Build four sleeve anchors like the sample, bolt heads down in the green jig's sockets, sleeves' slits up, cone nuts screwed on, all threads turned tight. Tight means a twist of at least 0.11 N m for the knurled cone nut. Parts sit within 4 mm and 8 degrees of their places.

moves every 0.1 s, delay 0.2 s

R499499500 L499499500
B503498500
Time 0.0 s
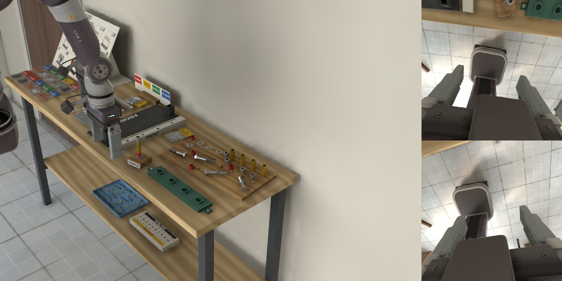C531 R433683544500600500559500419094e403563533 L410687613500600500559500419094e370572606

B509494500
B519488500
B528481500
B537475500
B545471501
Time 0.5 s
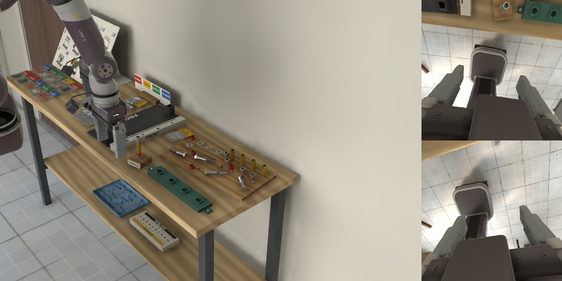C531 R443682545501600500559500419094e411563533 L420687614500600500559500419094e379572606

B551468501
B554465500
B556463500
B558462500
B557462501
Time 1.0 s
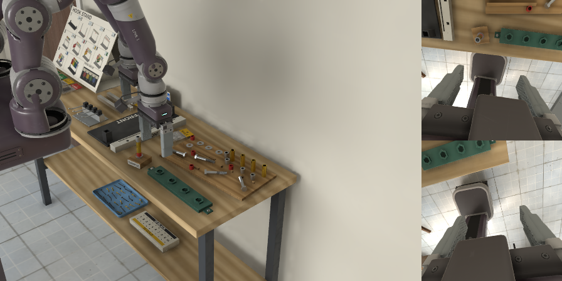C531 R473683547500600500559500419094e443563535 L450687616500600500559500419094e410572608

B554464500
B550468500
B544471500
B537476501
B528481501
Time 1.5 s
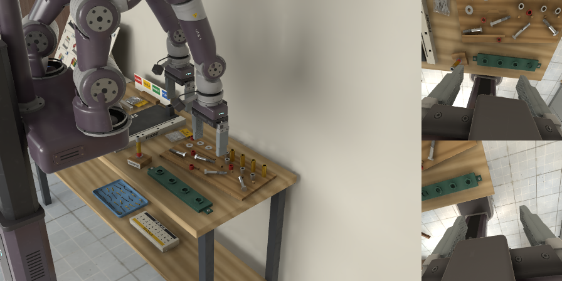C531 R506683548500600500559500419094e475563536 L483687617500600500559500419094e442572609

B519488500
B510494500
hold
hold
hold
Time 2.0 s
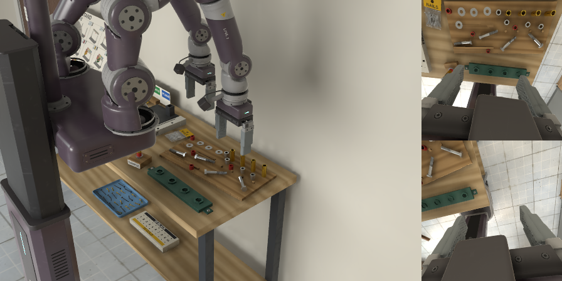C531 R516683549500600500559500419094e486563537 L493687618500600500559500420094e453572610

hold
hold
hold
hold
hold
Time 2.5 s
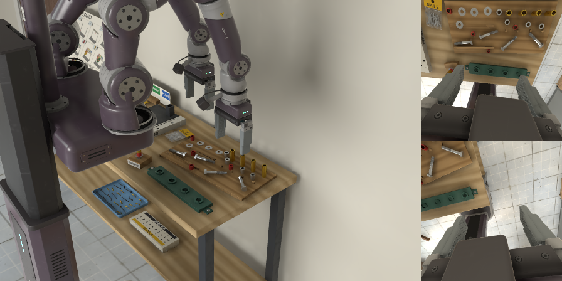C531 R516683549500600500559500419094e486563537 L493687618500600500559500420094e453573610

R496504506500497500460 L492499509
R496509514499494500460 L486499520
R495513520498489499460 L478500533500498500500
R495514523498484498464 L472500542500496500500
R495514522499481496500 L467499547500494500500
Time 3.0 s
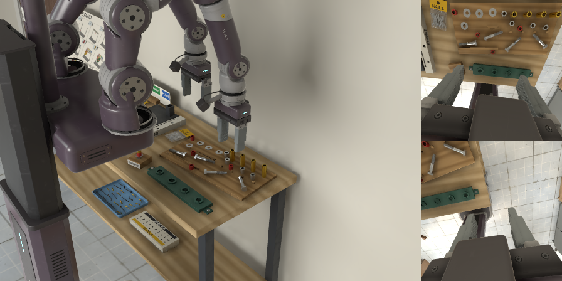C531 R515686554500600499566499425047e488566541 L488687625500600500560500420094e451571615

R495513520500481494500 L465499548501494500500
R496512519502481494500 L465499548501494500500
R496512518503481494500 L464500546501494500500
R495512519504482495500 L462501544501493501500
R495513522505482496500 L458502542501493501500
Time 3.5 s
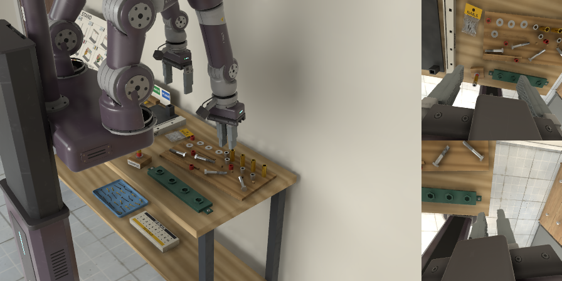C531 R514694565510600500587492451020e487572549 L471687650501600499568499427094e441570630

R495514523507482497500 L455504539501494501500
R494515524509482498500 L452505535501494500500
R494515525510483499500 L450506531501494500500
R493515526511483501500 L448507527501493501500
R493516526512484503500 L447508524500493501500
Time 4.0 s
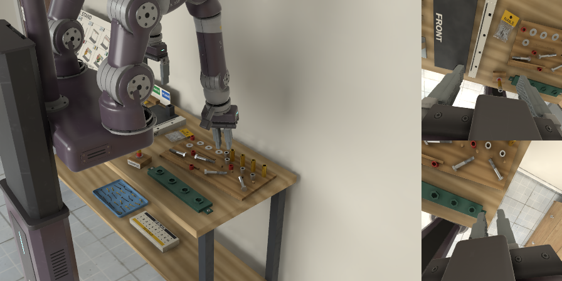C531 R511702577512598516598491480020e491578557 L448690670501600500576499435094e428570644

R492516526513485504500 L446508522500494501500
R491515526513486505500 L447508521501494501500
R491514525513486506500 L450508519501495501500
R492514524513486507500 L460506515
R493514524512486507500 L472504510
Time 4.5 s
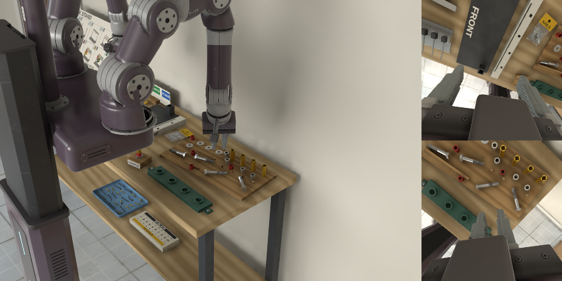C531 R507710592498592538600500507020e502588564 L421694683501600499583499444094e412573654

R493514523511485507500 L486502505
R492513522511485507500 L495500501
R493512520510484507500
R493512519509483506500
R493512518508483505500
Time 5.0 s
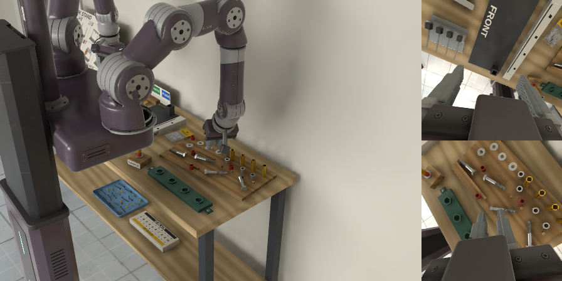C531 R503717605474582551594508535020e510602568 L414696686500600500583500444094e408575656

R493512517507483504500
R494512516506482503500
R494511515505481502500
R494511514503481501500
R494511514502481500500
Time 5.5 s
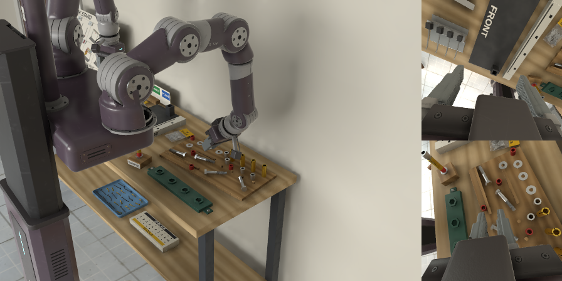C531 R499725615450573546574508567020e512616573 L414696686500600500583500444094e408575656

R495511514502481498500
R495513514502481497500
R495516517502482496500
R496519518502484495500
R497519515502490495500
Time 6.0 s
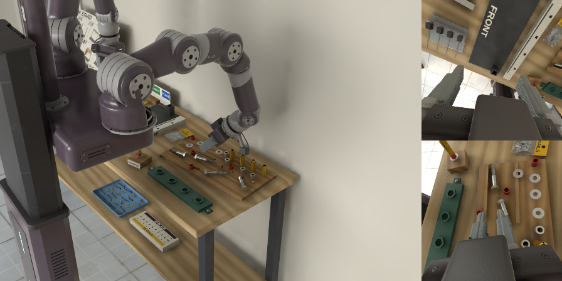C531 R496731622440574530549505587020e507628580 L414696686500600500583500444094e408575656

R497517510502495496500
R499510505
hold
hold
hold
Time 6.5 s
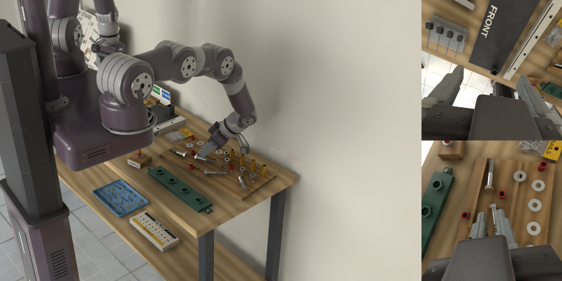C531 R496738628441577525540500592020e504637583 L414696686500600500583500444094e408575656

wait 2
R499499498 L500498498
hold
R500498498
L499499498
hold
R499500499
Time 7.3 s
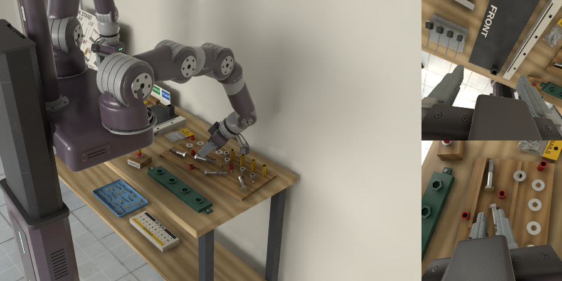C531 R495738627441577526541500591020e504637583 L414696686500600500583500444094e408574656

R499504499
R499508500
R500510500501501500500
R500510499
R500509499
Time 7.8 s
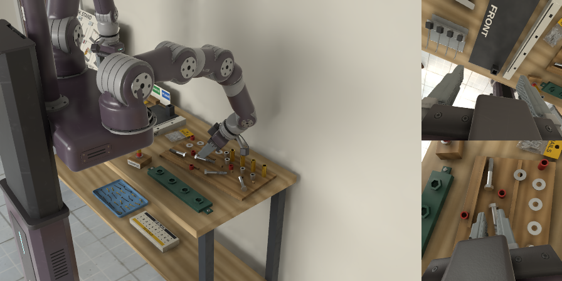C531 R495741628441577526540501591020e503640582 L414696685500600500583500444094e408574656

R500506499
hold
R500500499
hold
hold
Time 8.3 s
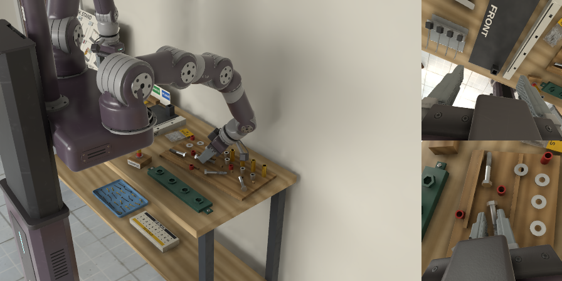C531 R495744628442577527541500591020e503644582 L414696685500600500583500444094e408574656

R500499499500500500480
hold
hold
hold
R499497499
R499488499
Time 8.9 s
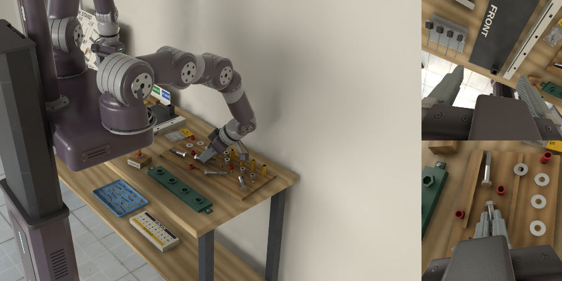C531 R495744628442577526541500591009e503644582 L414696685500600500583500444094e408574656

R500480499501499500500
R500480498504494498500
R499485498508489497500
R500489499508489497500
R500493499509488497500
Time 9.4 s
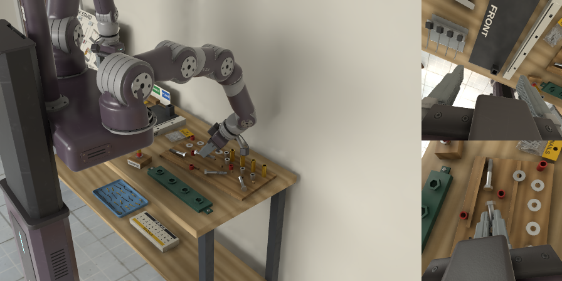C531 R495737628442577527534493594009e504636583 L414696685500600500583500444094e408574656

R500496499518477493500
R499498498527465488500
R500499498532459486500
R500499499533457486500
R500499499534456486500
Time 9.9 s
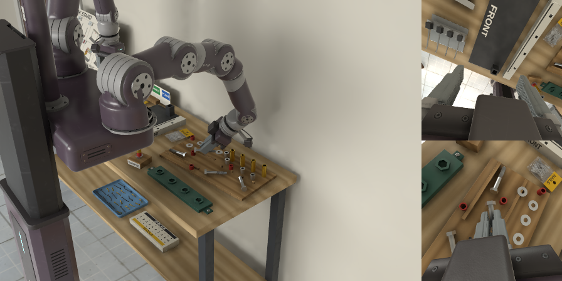C531 R495736628442577526484457589009e504634583 L414696685500600500583500444094e408574656

R499499499534456486500
R500499499534457486500
R500499499533457486500
R500498499533457486500
R499499498534457486500
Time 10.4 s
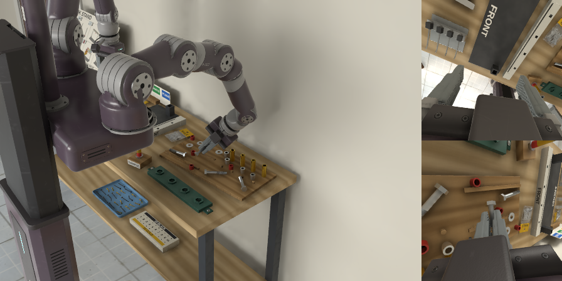C531 R495736628441577527427436524009e503635582 L414696685500600500583500444094e408574656

R500499499534457486500
R499499498532459487500
R493498495521471492500
R486497492510485498500
R481496490505489502500
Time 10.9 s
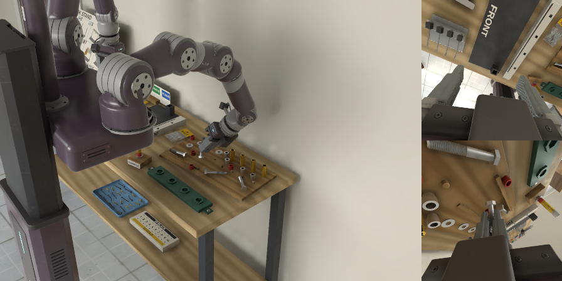C531 R495736628441576527430468436009e503635581 L414696685500600500583500444094e408574656

R479496489506486503500
R479497488507484504500
R480497488507483504500
R480496488507483504500
R480496488507483504500
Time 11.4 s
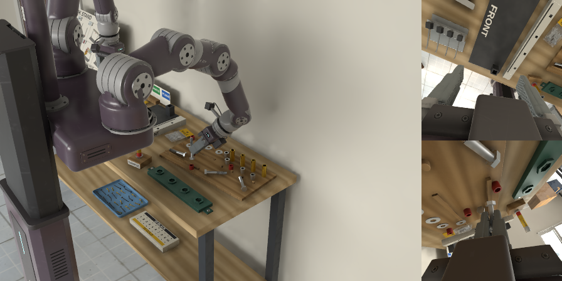C531 R484734622432571518452476415009e500635583 L414696685500600500583500444094e408574656

R481497488506484504500
R481497488506484504500
R480497488507483504500
R481497488507483504500
R481497488507483504500
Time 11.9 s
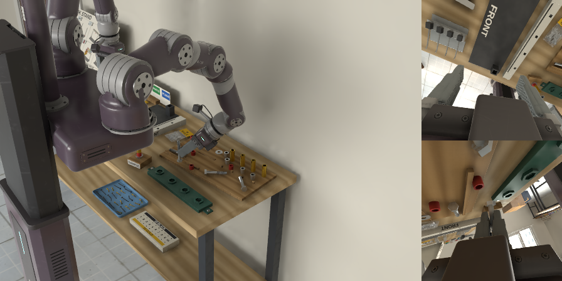C531 R475733617425565506478484404009e497637585 L414696685500600500583500444094e408574656

R481497488507484504500
R481499488507484504500
R481501487506485504500
R484505490504489503500
R489508493502494501500
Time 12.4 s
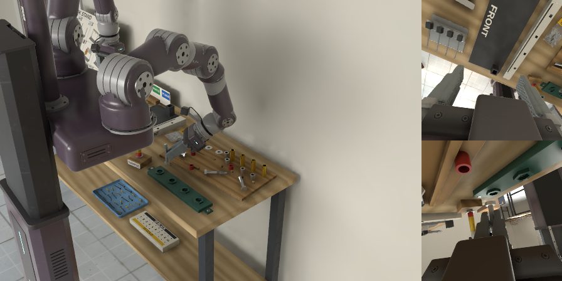C531 R465733612421560491509497400009e492639587 L414696685500600500583500444094e408574656

R494507495
R498502498501500500500
hold
hold
hold
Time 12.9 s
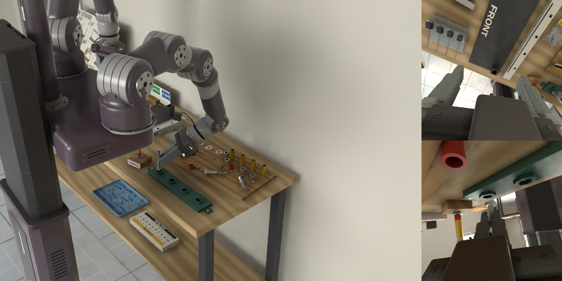C531 R460736610421559487517500401009e490641588 L414696685500600500583500444094e408574656

R500501499
R500503500
R500503500
R500502500
R500502499
R500502499
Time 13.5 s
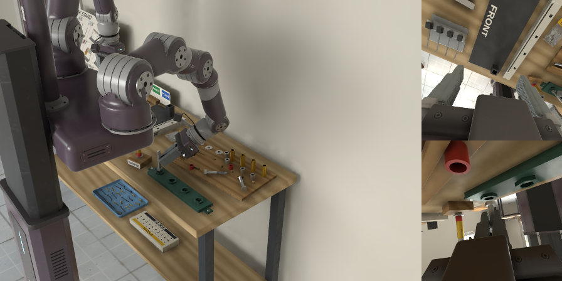C531 R461737610421559487517500401009e490643588 L414696685500600500583500444094e408574656

R500502499
R500503499
R500503499
R500503499
R500502499
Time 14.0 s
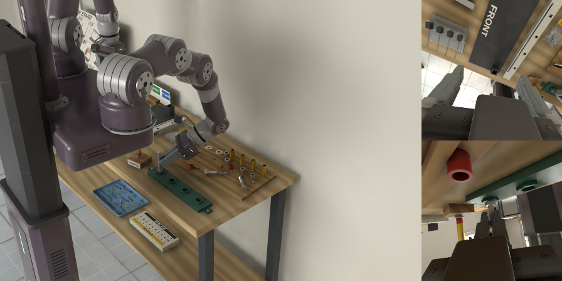C531 R461738610421559486517500401009e489645587 L414696685500600500583500444094e408574656

hold
hold
R500499499500500500516
hold
hold
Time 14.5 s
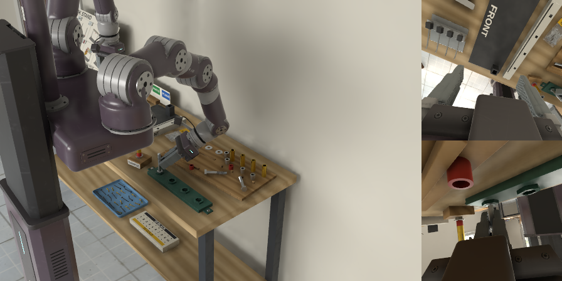C531 R461739610421559487517500401013e489646587 L414696685500600500583500444094e408574656

hold
R500498499
R504492499
R511486500
R525484500501501498500
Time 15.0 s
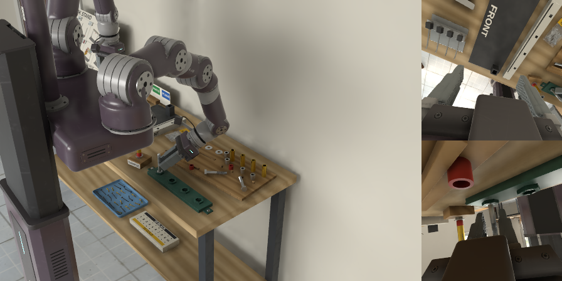C531 R461739610421559486517500401025e490645587 L414696685500600500583500444094e408574656

R537485500501503495500
R546492498501504493500
R550499496501505491500
R552503495501506490500
R551505496501506490500
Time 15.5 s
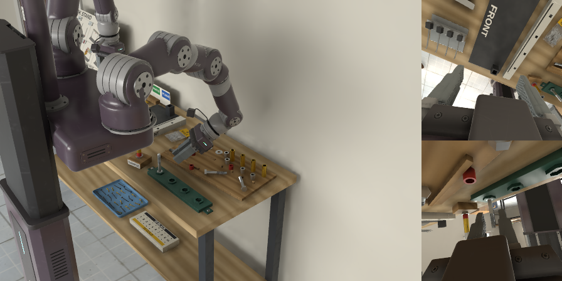C531 R481733610426567492511500401025e499639583 L414696685500600500583500444094e408574656

R549507496501505491500
R544508495500504492500
R531510496500503495500
R517511498
R507508499
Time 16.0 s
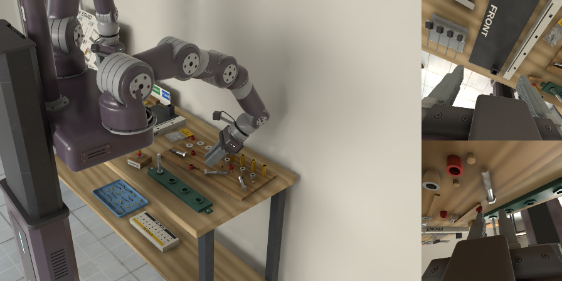C531 R503736608435576498503500400025e507643576 L414696685500600500583500444094e408574656

R502503499
hold
hold
R499506498
R499512498501501499500
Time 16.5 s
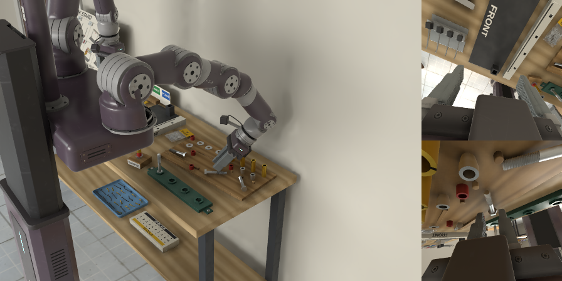C531 R506739608435576499502500400025e507647575 L414696685500600500583500444094e408574656

R499513498
R499509499
R499505498500500500500
hold
hold
